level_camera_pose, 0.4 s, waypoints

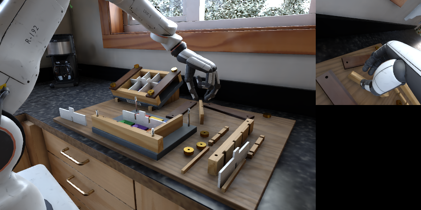R 167 246 811, 4 100 0, 99 -4 -15, 23, tips 21 45 177, 33 88 178, 9 89 178, -14 57 94, -31 55 85. Base. Camera 334, -1 33 94, 100 3 0
R542562453504600500599496485023t500500500i500500500m500500500r500500500l500500500 B500500500

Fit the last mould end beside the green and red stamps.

R542570453505600499599495485022
